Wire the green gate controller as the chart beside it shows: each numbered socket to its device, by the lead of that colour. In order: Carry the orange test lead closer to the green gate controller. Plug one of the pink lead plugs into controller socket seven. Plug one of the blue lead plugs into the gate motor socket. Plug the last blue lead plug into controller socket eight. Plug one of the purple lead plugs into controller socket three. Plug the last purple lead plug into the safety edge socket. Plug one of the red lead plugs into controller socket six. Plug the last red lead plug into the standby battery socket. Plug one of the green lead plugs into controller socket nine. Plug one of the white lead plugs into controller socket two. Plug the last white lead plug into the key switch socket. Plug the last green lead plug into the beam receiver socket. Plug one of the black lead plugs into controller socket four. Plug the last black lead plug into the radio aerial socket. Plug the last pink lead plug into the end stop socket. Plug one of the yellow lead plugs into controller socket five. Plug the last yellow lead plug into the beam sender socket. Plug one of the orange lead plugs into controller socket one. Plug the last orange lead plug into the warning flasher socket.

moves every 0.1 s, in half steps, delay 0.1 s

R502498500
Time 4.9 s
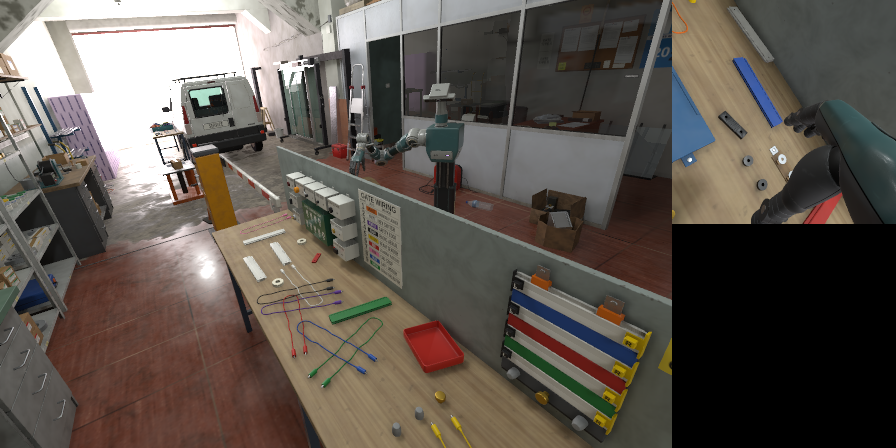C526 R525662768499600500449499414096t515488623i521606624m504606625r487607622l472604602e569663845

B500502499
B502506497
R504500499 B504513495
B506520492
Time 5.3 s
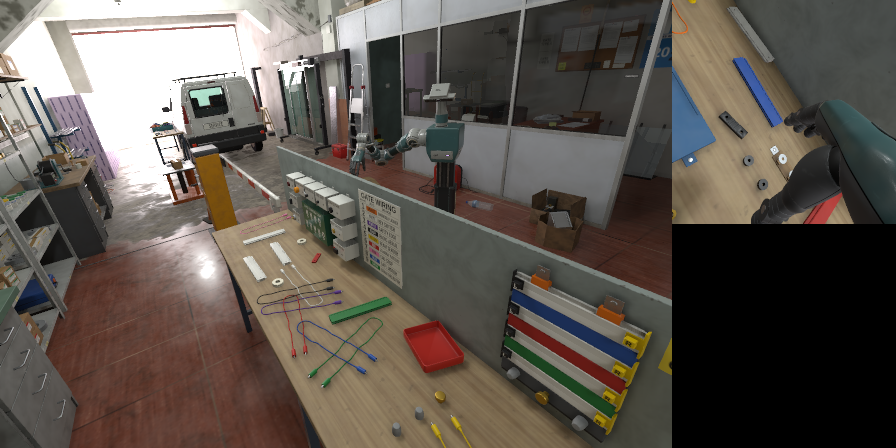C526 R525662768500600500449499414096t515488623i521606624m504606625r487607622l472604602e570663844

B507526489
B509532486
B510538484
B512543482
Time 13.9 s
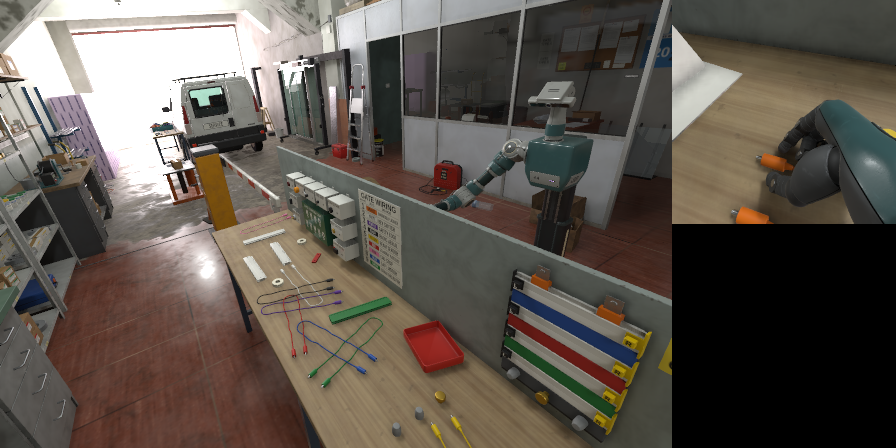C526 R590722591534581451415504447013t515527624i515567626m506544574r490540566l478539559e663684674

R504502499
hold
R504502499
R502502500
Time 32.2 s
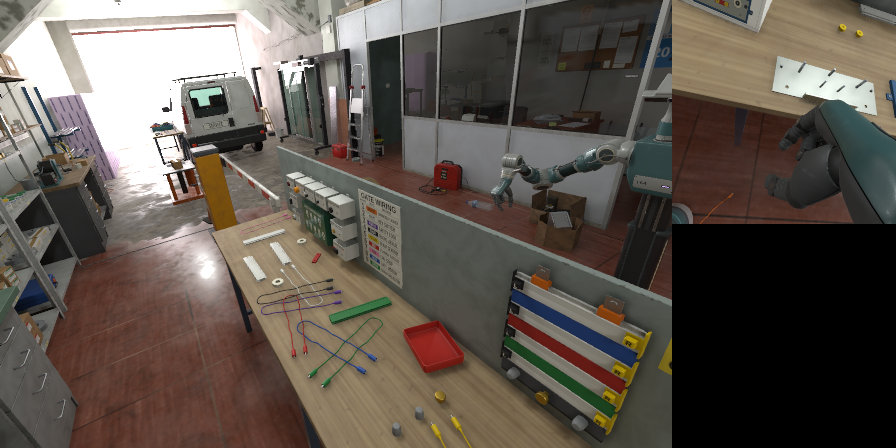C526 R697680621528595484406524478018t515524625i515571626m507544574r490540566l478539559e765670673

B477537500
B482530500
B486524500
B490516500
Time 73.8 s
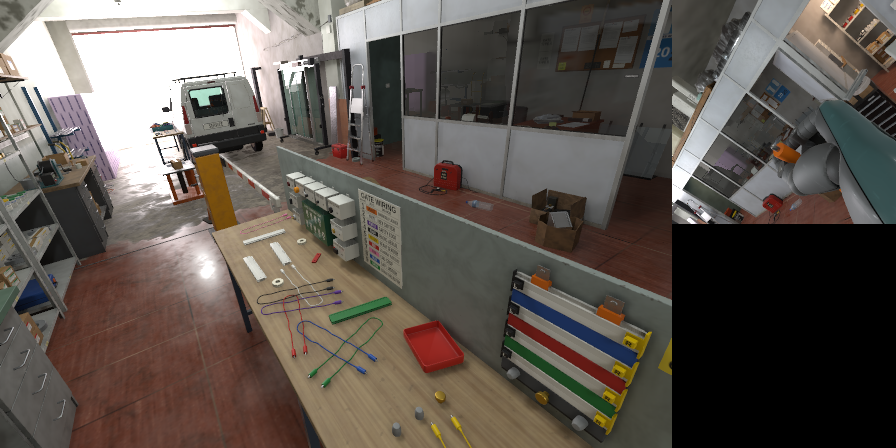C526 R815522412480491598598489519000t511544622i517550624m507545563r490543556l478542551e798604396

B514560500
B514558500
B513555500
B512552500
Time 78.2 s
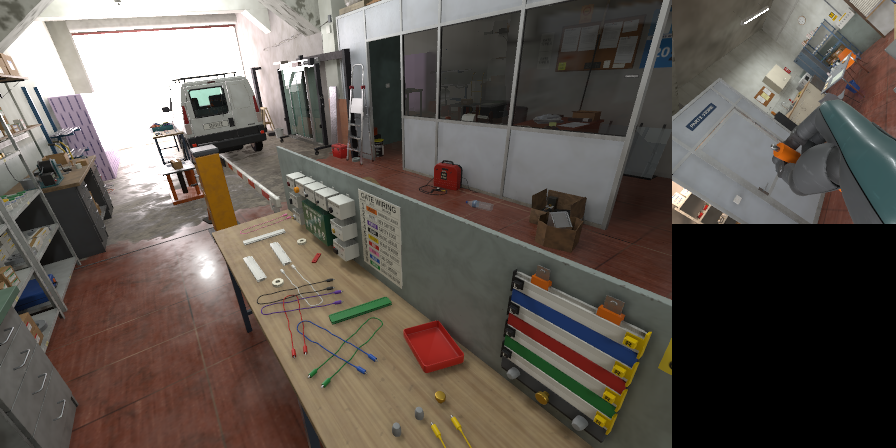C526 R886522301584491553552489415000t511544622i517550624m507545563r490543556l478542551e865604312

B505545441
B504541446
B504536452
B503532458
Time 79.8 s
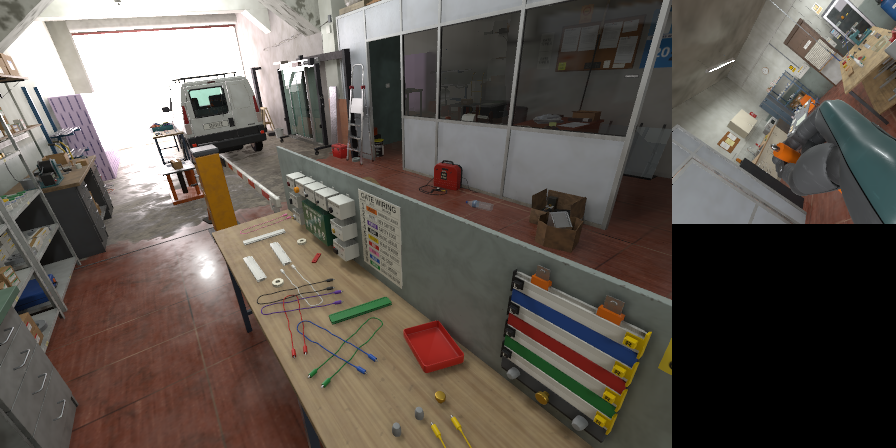C526 R888522283596491525524489404000t511544622i517550624m507545563r490543556l478542551e871604300

hold
hold
hold
B500503500
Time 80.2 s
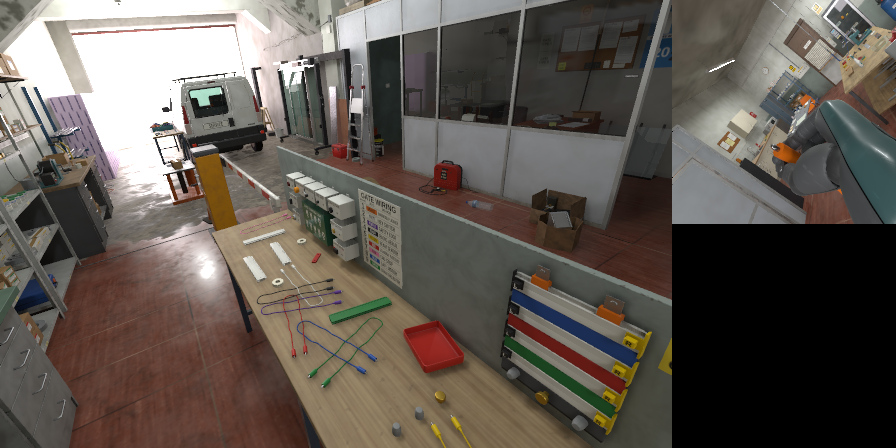C526 R888522283596491525524489404000t511544622i517550624m507545563r490543556l478542551e871604300

B500507500
B500513500
B501517500
B501522499
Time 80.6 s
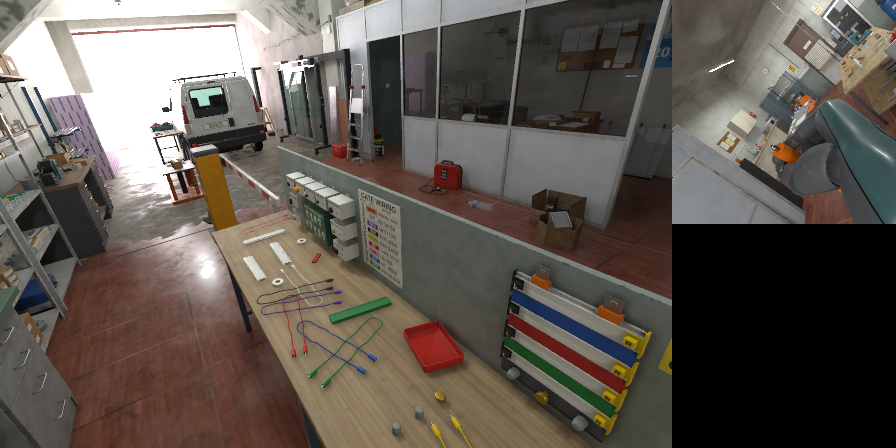C526 R887522282596491525524489403000t511544622i517550624m507545563r490543556l478542551e869604299

B501526499
B500530499
B501534499
B501538499
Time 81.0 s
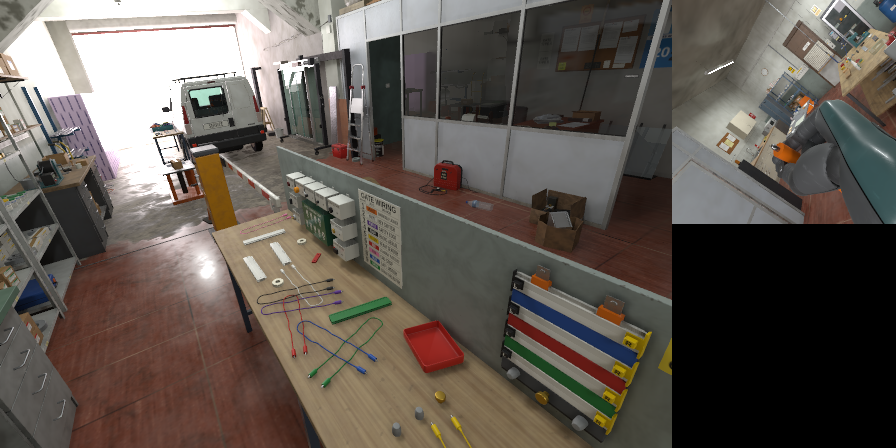C526 R877522277597491525524489403000t511544622i517550624m507545563r490543556l478542551e860604293

B501542499
B501545499
B502549499
B502552499
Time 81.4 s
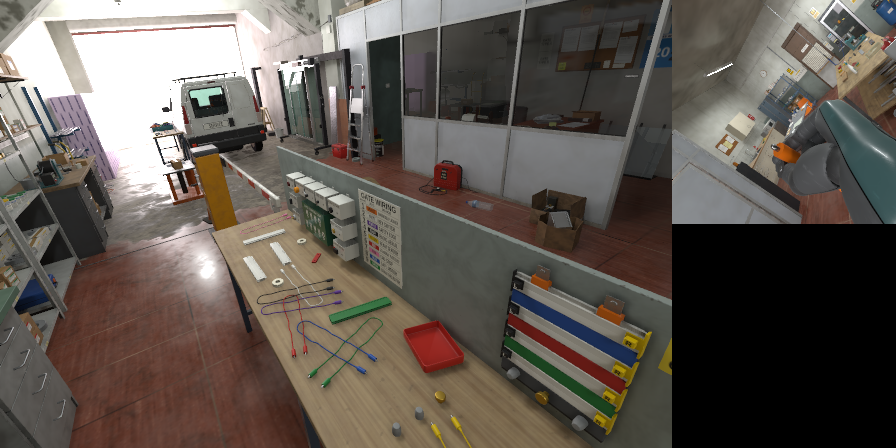C526 R863522268597491524523489403000t511544622i517550624m507545563r490543556l478542551e846604284

B501555499
B501558498
B502561498
B502563498
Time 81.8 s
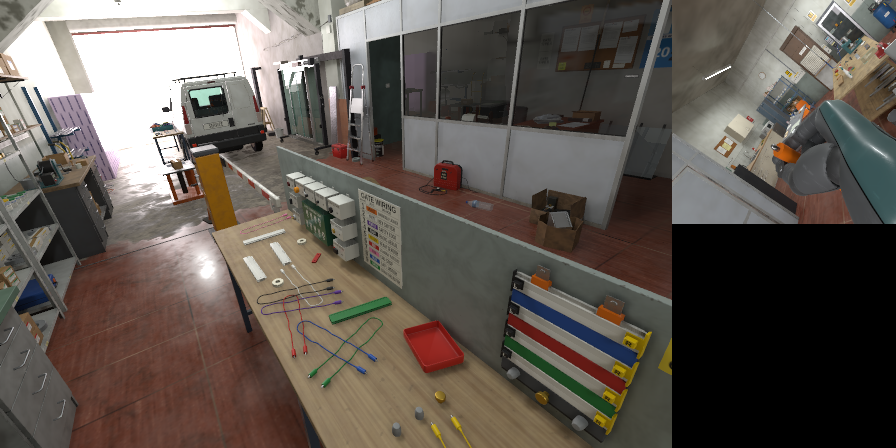C526 R844522256597491524523489403000t511544622i517550624m507545563r490543556l478542551e827604273

B502565499
B502567498
B502569498
B502570498
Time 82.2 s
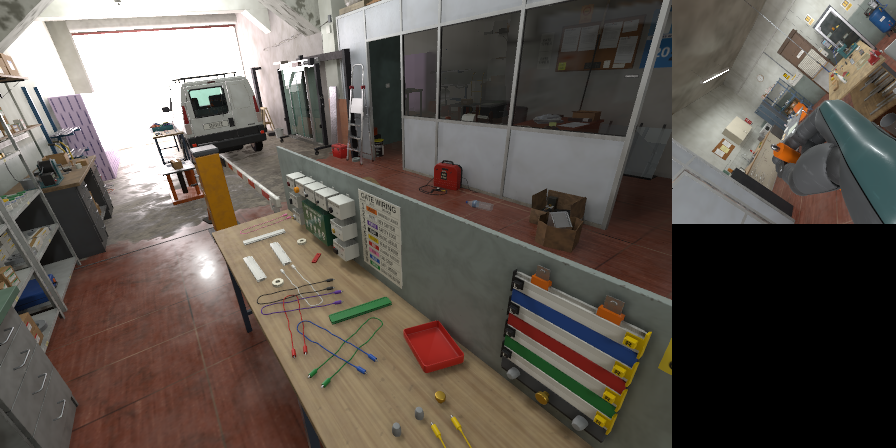C526 R821522242597491523522489403000t511544622i517550624m507545563r490543556l478542551e804604259

B502571498
B502572498
B502572498
B502572498
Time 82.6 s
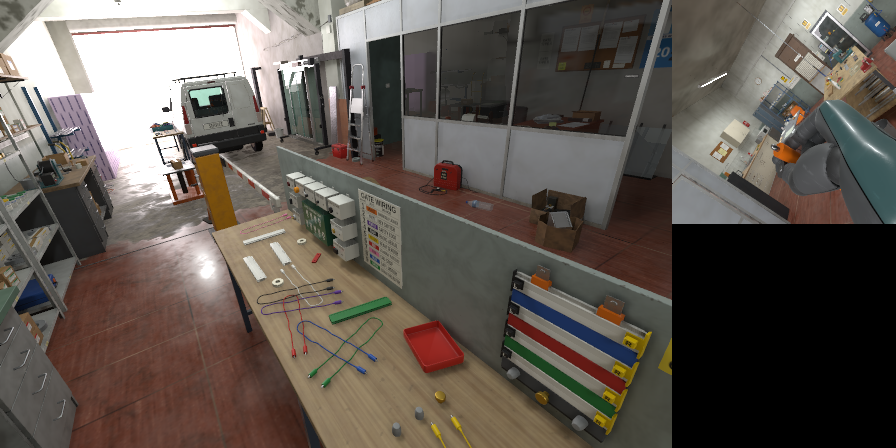C526 R796522227597491523522489403000t511544622i517550624m507545563r490543556l478542551e779604244

B502572498
B502572498
B502572498
B502571498
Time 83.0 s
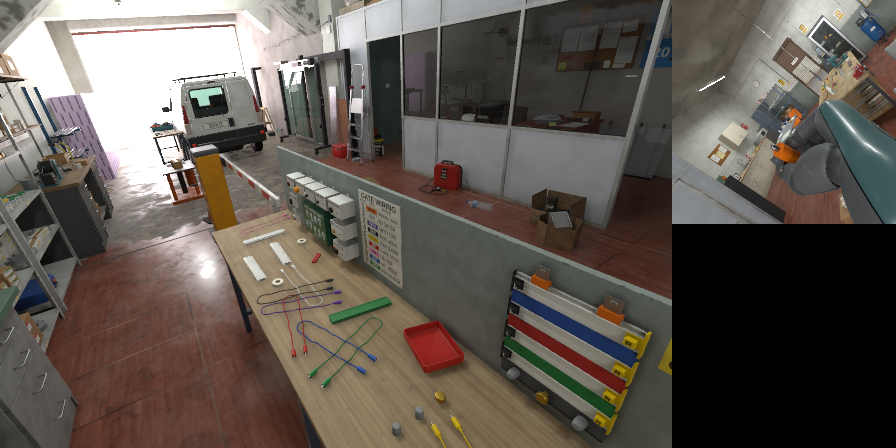C526 R770522212597491522521489403000t511544622i517550624m507545563r490543556l478542551e753604229

B502569498
B502567499
B502565499
B502563498
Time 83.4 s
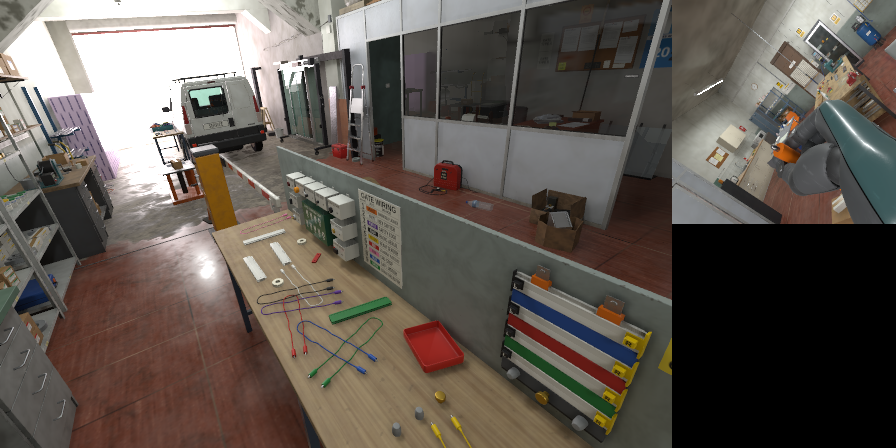C526 R745522197597491522521489403000t511544622i517550624m507545563r490543556l478542551e728604215

B502561498
B501559498
B501556499
B501553499
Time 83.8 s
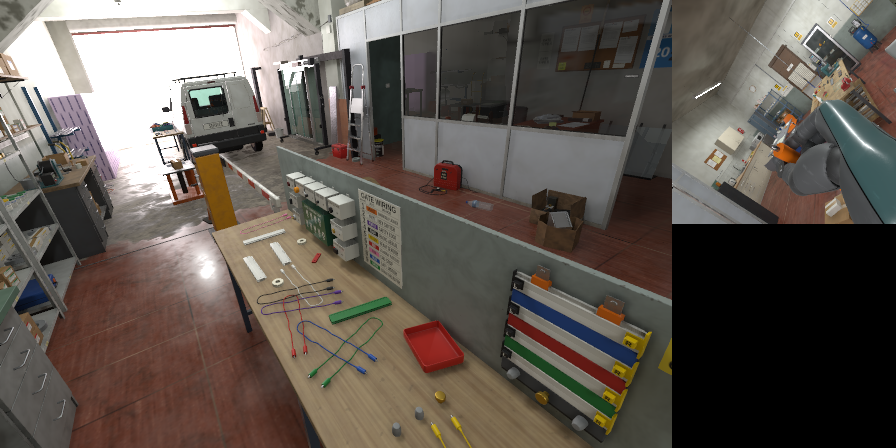C526 R723522185597491521520489403000t511544622i517550624m507545563r490543556l478542551e706604202

B502549499
B501546498
B501542499
B501539499
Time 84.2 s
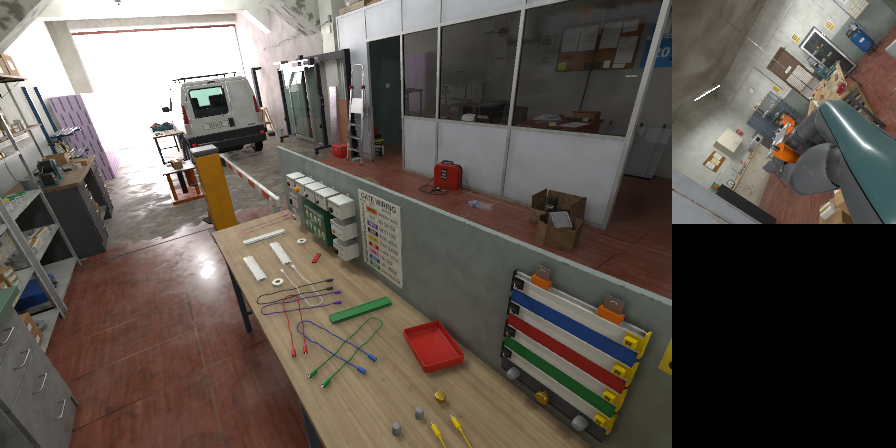C526 R705522174597491521520489403000t511544622i517550624m507545563r490543556l478542551e688604192

B501535499
B501531499
B501526499
B501521500
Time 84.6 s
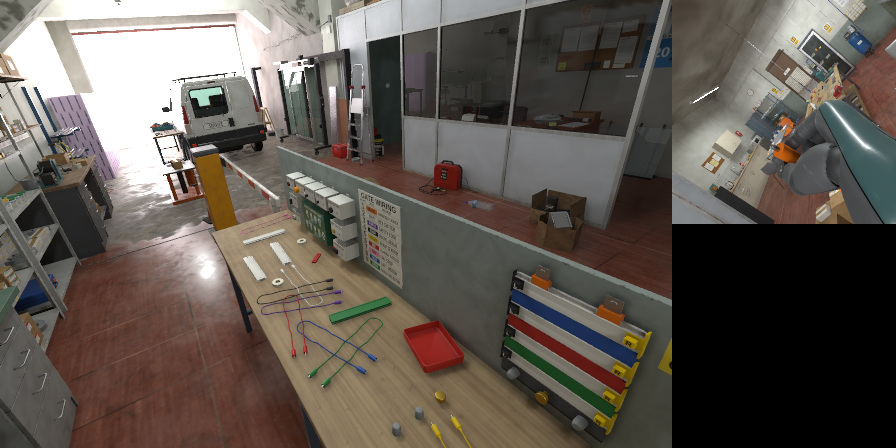C526 R692522167597491521520489403000t511544622i517550624m507545563r490543556l478542551e676604185

B500517500
B500513500
B500509499
hold
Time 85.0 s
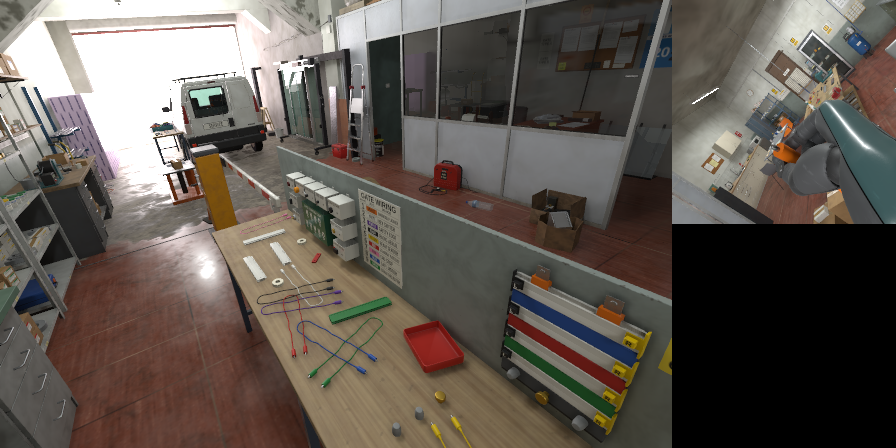C526 R685522163597491521520489403000t511544622i517550624m507545563r490543556l478542551e669604181

hold
hold
hold
hold
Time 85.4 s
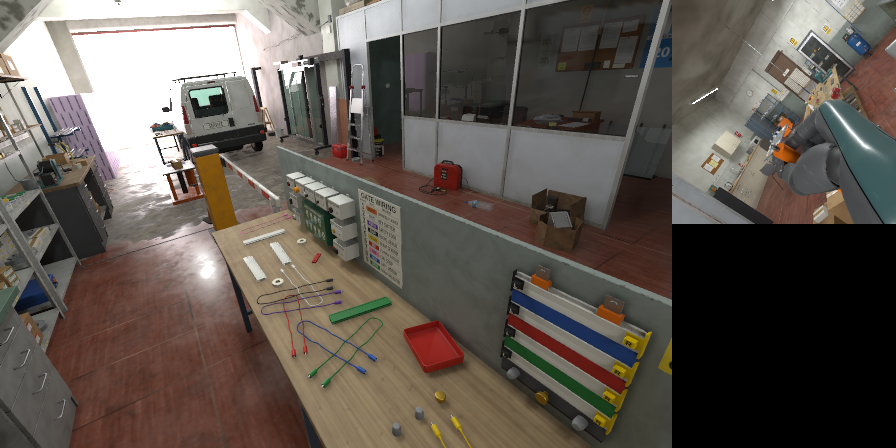C526 R685522163597491520519489403000t511544622i517550624m507545563r490543556l478542551e668604180

hold
hold
B500501498
B500505493
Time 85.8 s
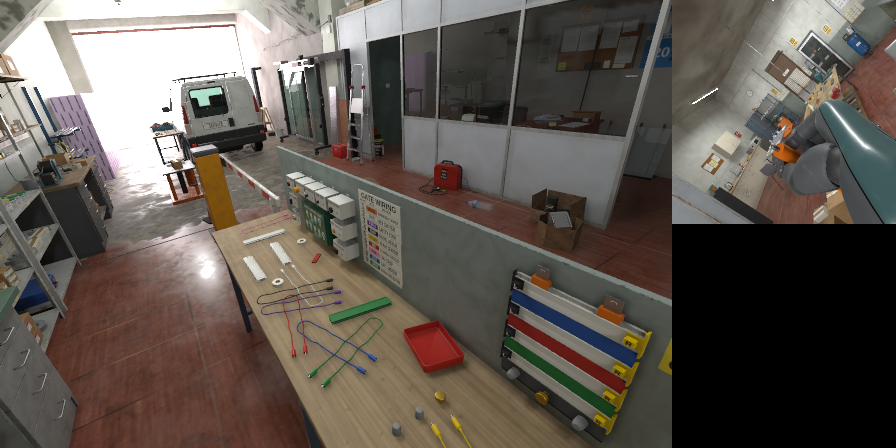C526 R685522163597491520519489403000t511544622i517550624m507545563r490543556l478542551e668604180

B500510486
B500516478
B501521471
B501527465
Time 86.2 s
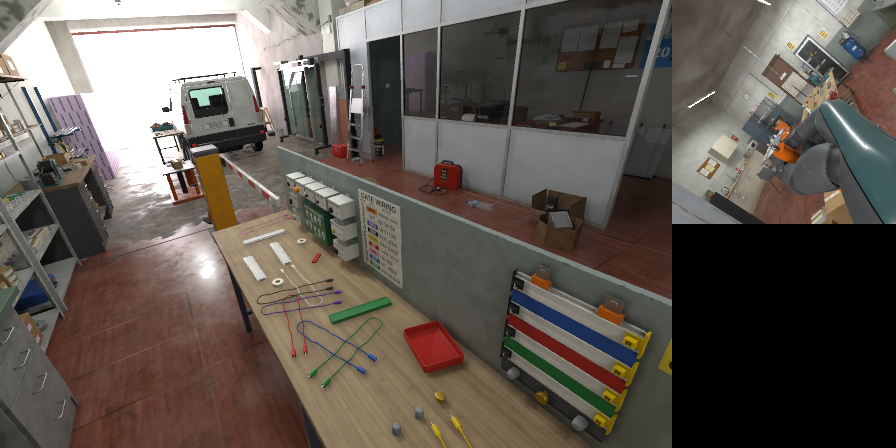C526 R685522161598491517516489402000t511544622i517550624m507545563r490543556l478542551e669604179

B502531459
B502535452
B502539445
B503543440
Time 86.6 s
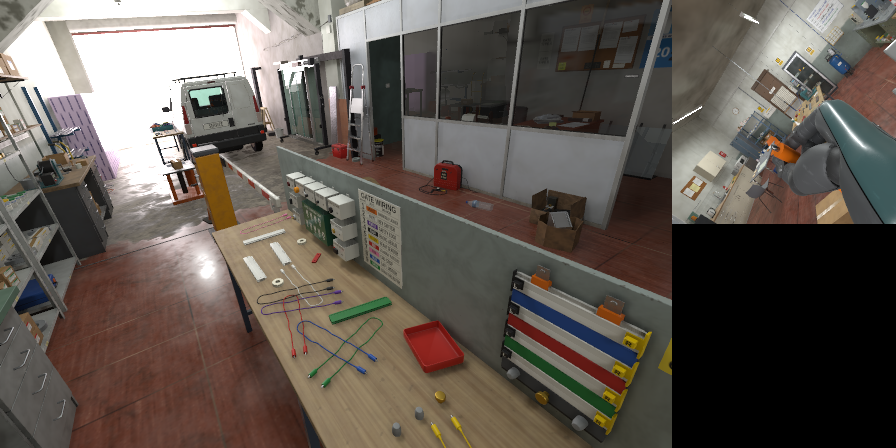C526 R684522154599491505504489401000t511544622i517550624m507545563r490543556l478542551e670604173

B503547435
B504550431
B504554426
B505556423
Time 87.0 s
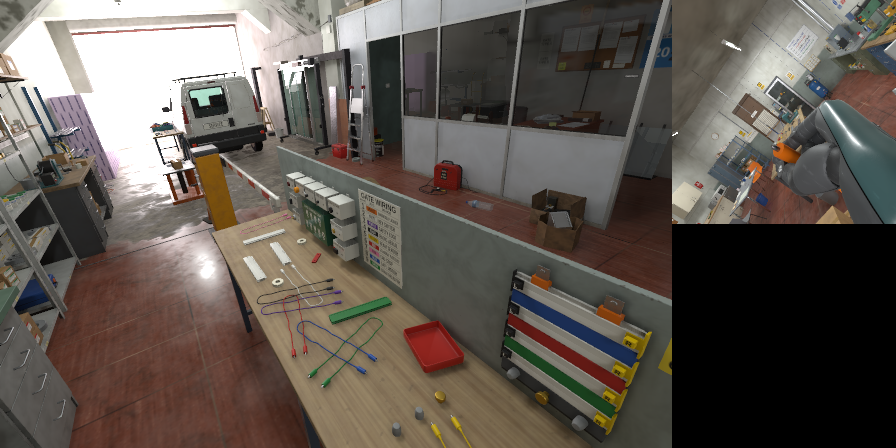C526 R682522143599491487486489402000t511544622i517550624m507545563r490543556l478542551e672604165

B505558419
B505560417
R500500498 B505562415
B505563414
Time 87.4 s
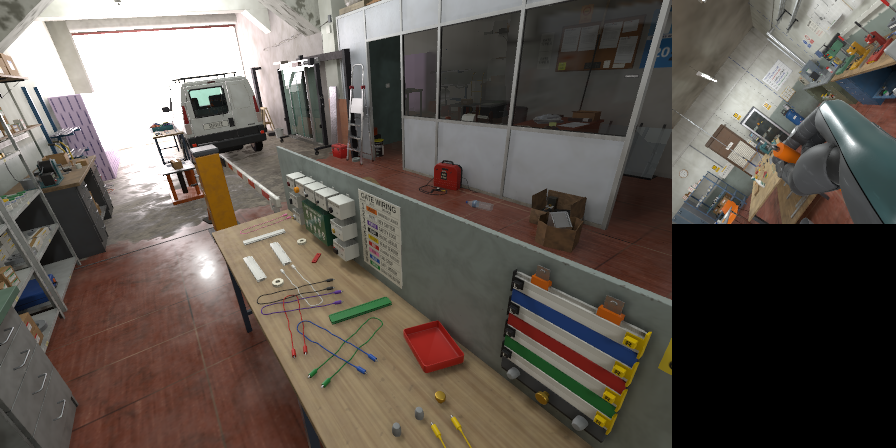C526 R676522130593491464463489408000t511544622i517550624m507545563r490543556l478542551e672604153

B506563412
B506563412
B506563412
B506563414
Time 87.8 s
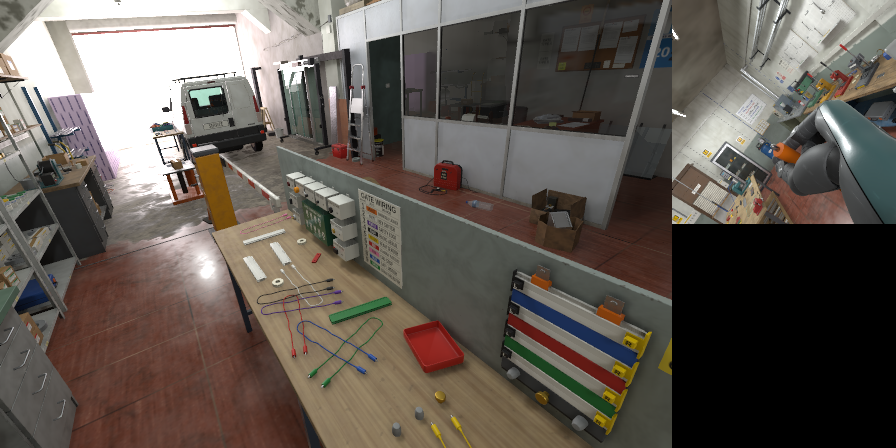C526 R667522118581491442441489420000t511544622i517550624m507545563r490543556l478542551e668604142

B506562415
B505560417
B505558420
B504555423
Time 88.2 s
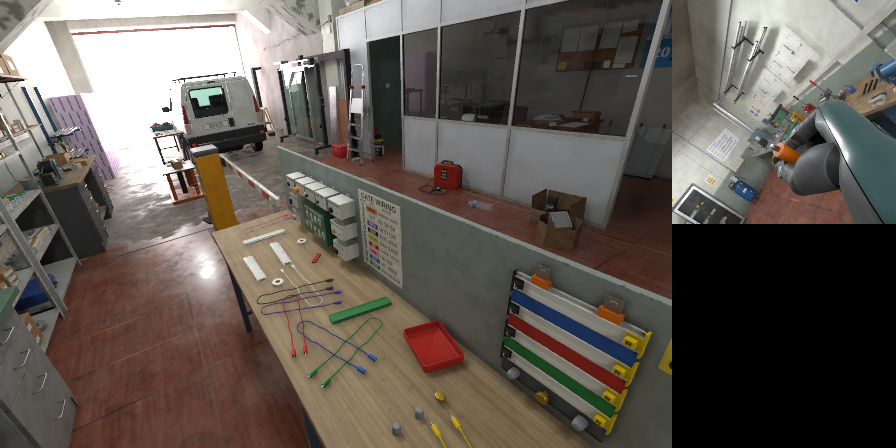C526 R655522109564491424423489437000t511544622i517550624m507545563r490543556l478542551e662604132

B504553427
B503550431
B503547436
B503542441
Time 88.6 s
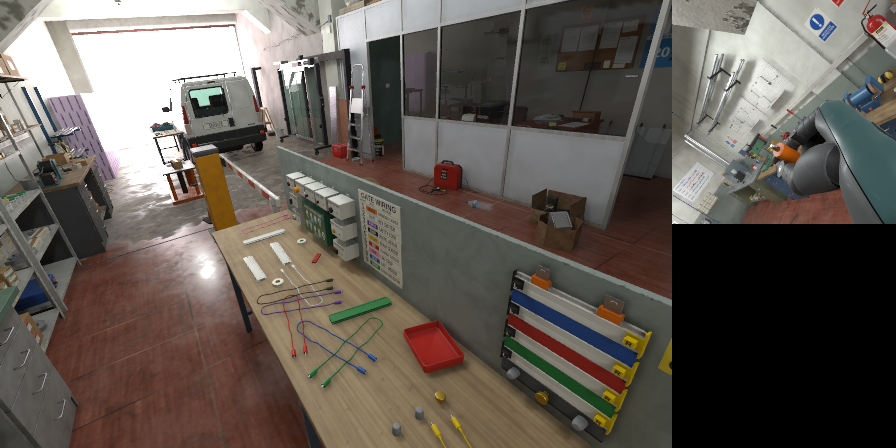C526 R643522103546491412411489455000t511544622i517550624m507545563r490543556l478542551e655604124

B503538447
B502534453
B501530459
B501525465
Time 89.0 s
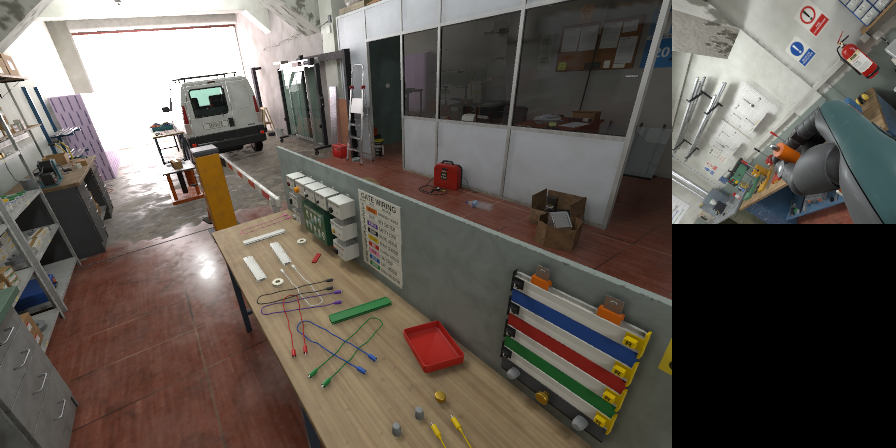C526 R634522102532491406405489470000t511544622i517550624m507545563r490543556l478542551e649604120

B501520472
B500515480
B500509487
B500504494
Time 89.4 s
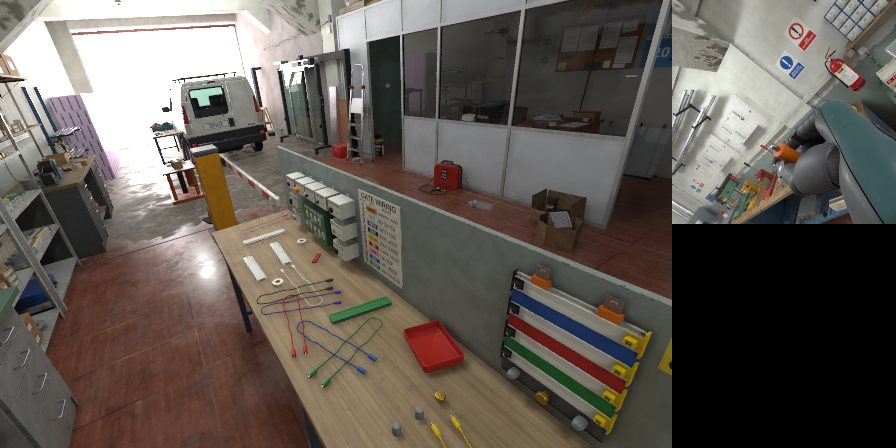C526 R628522101523491403403489478000t511544622i517550624m507545563r490543556l478542551e645604118

B500502498
B500504500
B500509500
B500514500
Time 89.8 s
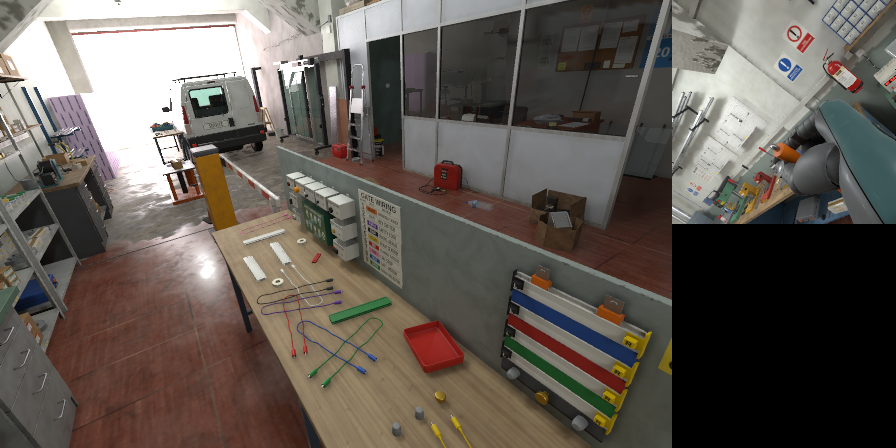C526 R628522101522491403403489479000t511544622i517550624m507545563r490543556l478542551e645604118

B500518500
B500521500
B500525500
B500528500
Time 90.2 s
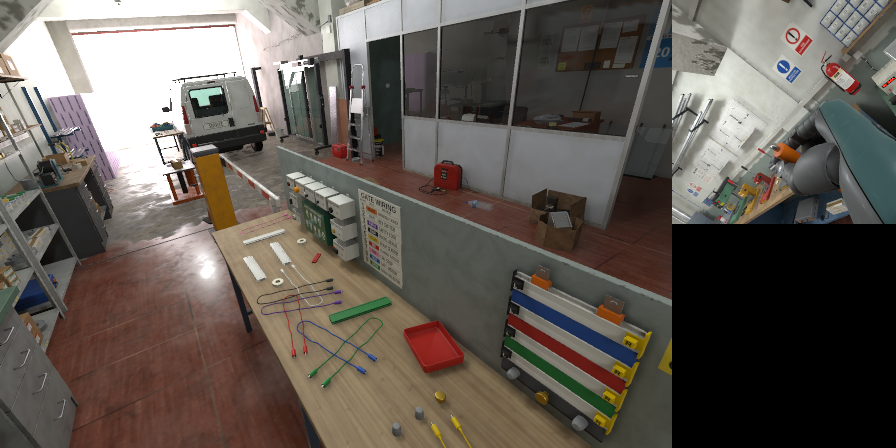C526 R624522107522491403403489479000t511544622i517550624m507545563r490543556l478542551e641604124

B500532500
B500535500
B500539500
B500542500
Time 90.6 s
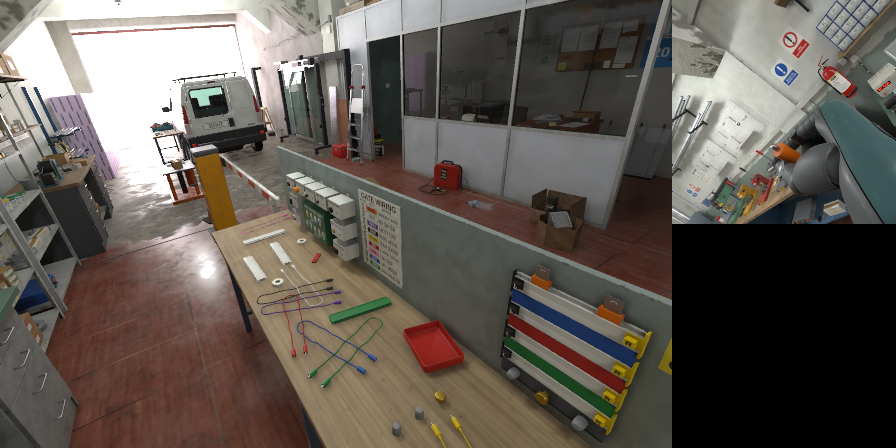C526 R617522118522491403403489479000t511544622i517550624m507545563r490543556l478542551e634604135

B500546500
B500549500
B500552500
B500554500
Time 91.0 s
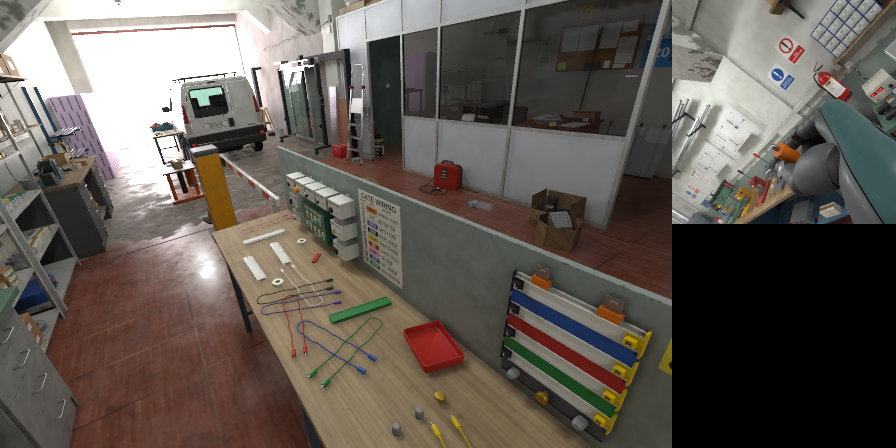C526 R607522134522491403403489479000t511544622i517550624m507545563r490543556l478542551e624604151

B500556500
B500559500
B500562500
B500564500
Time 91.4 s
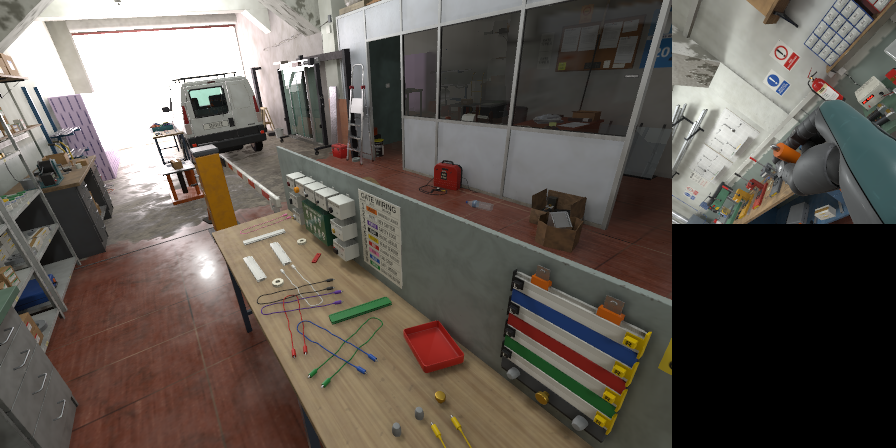C526 R595522154522491403403489479000t511544622i517550624m507545563r490543556l478542551e612604171

B500565500
B500567500
B500569500
B500570500
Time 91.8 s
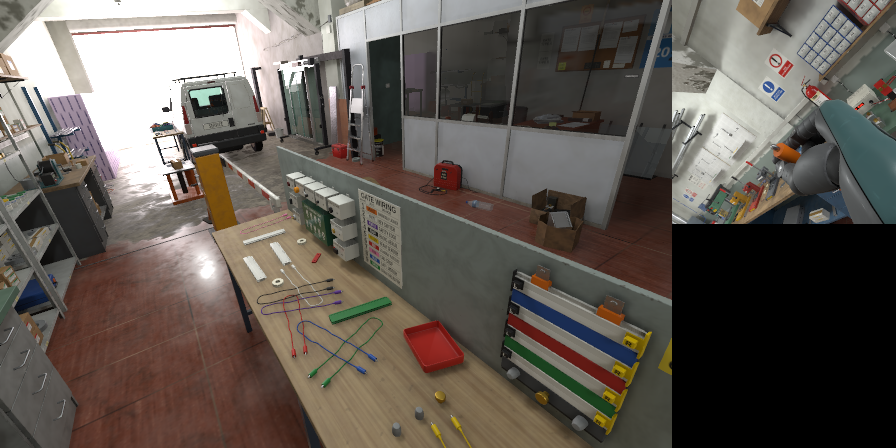C526 R581522178522491403403489479000t511544622i517550624m507545563r490543556l478542551e598604194

B500571500
B500572500
B500572500
B500572500
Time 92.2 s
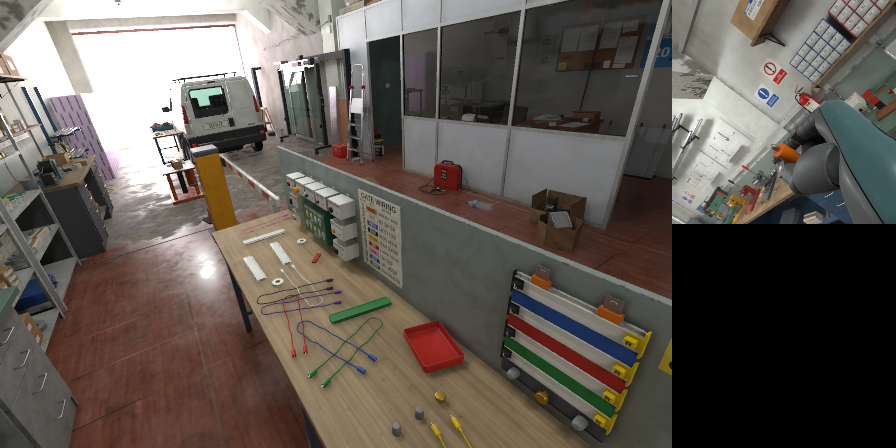C526 R566522203522491403403489479000t511544622i517550624m507545563r490543556l478542551e583604220

B500573500
B500573500
B500573500
B500572500
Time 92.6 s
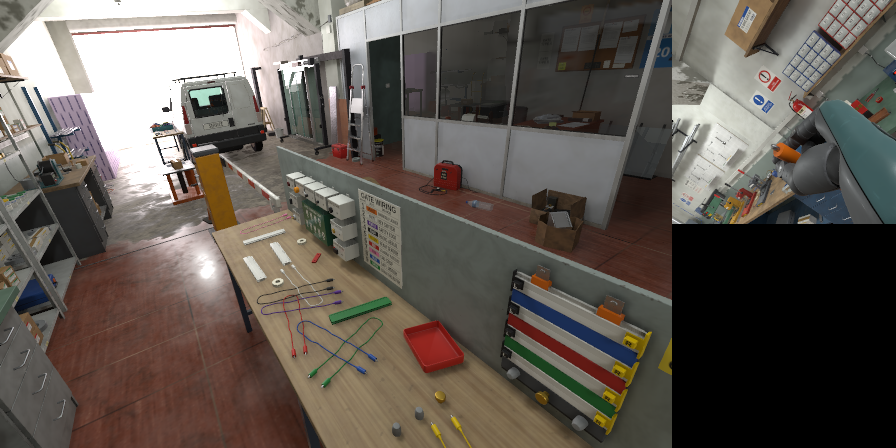C526 R550522229522491403403489479000t511544622i517550624m507545563r490543556l478542551e567604246

B500571500
B500570500
B500569500
B500568500
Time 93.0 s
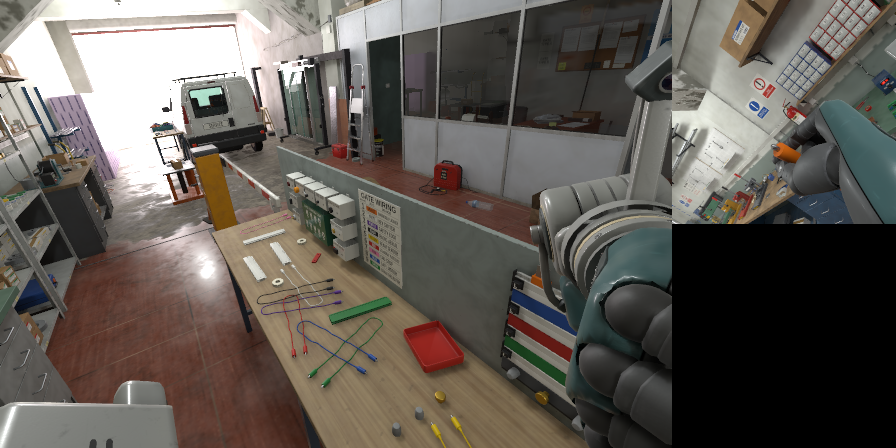C526 R534522255522491403403489479000t511544622i517550624m507545563r490543556l478542551e551604272

B500567500
B500565500
B500563500
B500560500
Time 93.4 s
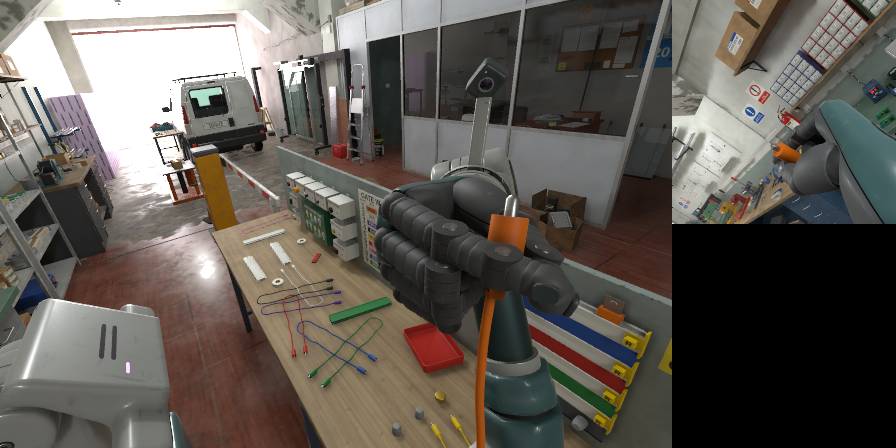C526 R520522279522491403403489479000t511544622i517550624m507545563r490543556l478542551e537604296

B500558500
B500555500
B500553500
B500550499
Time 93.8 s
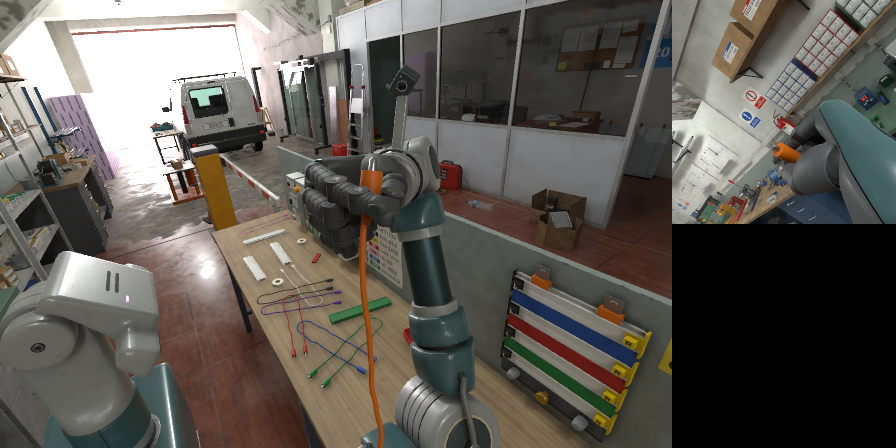C526 R507522300522491403403489479000t511544622i517550624m507545563r490543556l478542551e524604317

B500547499
B500543500
B500540501
B500537500
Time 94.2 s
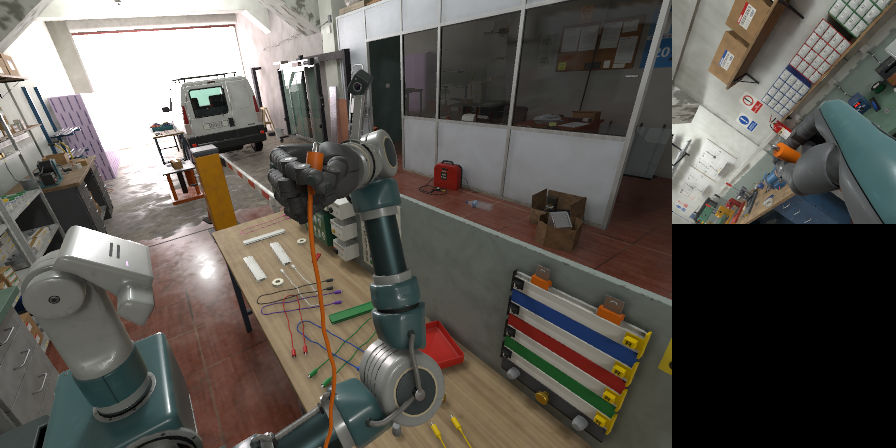C526 R496522317522491403403489479000t511544622i517550624m507545563r490543556l478542551e514604333

B500534500
B500530500
B500526500
B500522500
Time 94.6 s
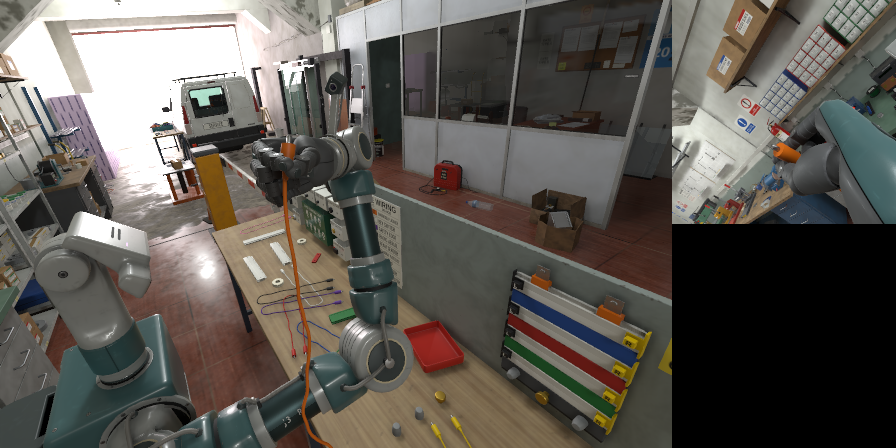C526 R489522329522491403403489479000t511544622i517550624m507545563r490543556l478542551e506604346

B500519500
B500515500
B500511500
B500506500
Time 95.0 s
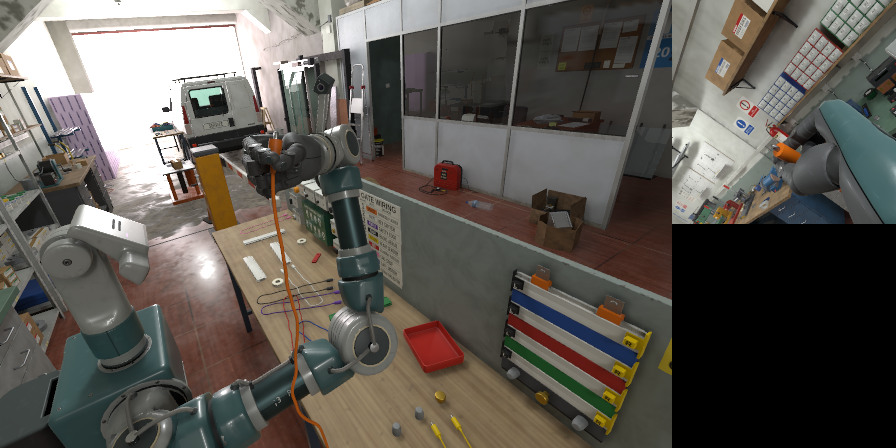C526 R485522336522491403403489479000t511544622i517550624m507545563r490543556l478542551e502604353

hold
B500502500
B500505500
B500510500
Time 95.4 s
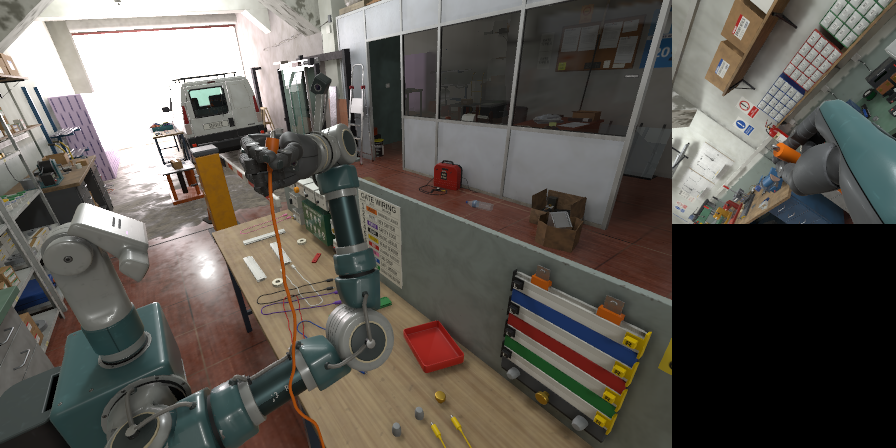C526 R484522338522491403403489479000t511544622i517550624m507545563r490543556l478542551e501604354

B500514500
B500518500
B500522500
B500526500
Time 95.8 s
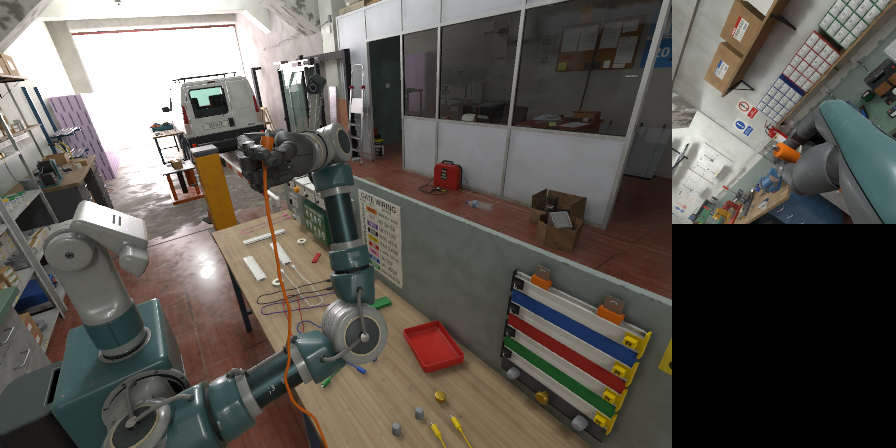C526 R481522342522491403403489479000t511544622i517550624m507545563r490543556l478542551e498604359

B500529500
B500533501
B500536501
B500540500
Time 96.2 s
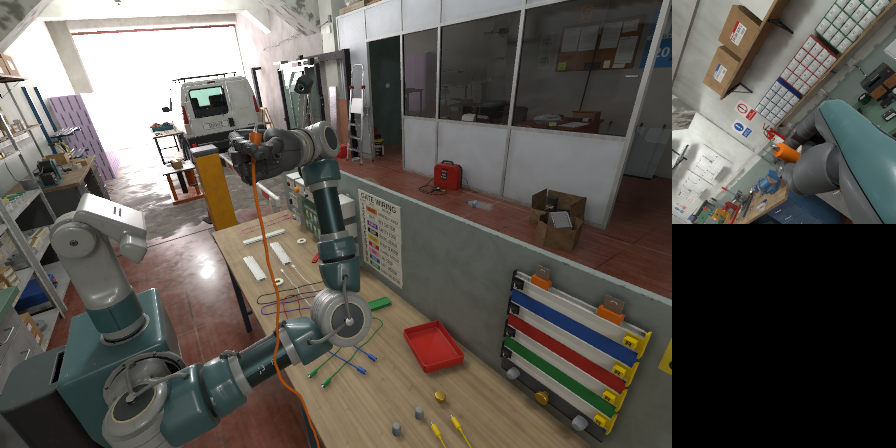C526 R475522352522491403403489479000t511544622i517550624m507545563r490543556l478542551e492604369

B500543500
B500546500
B500549501
B500552501
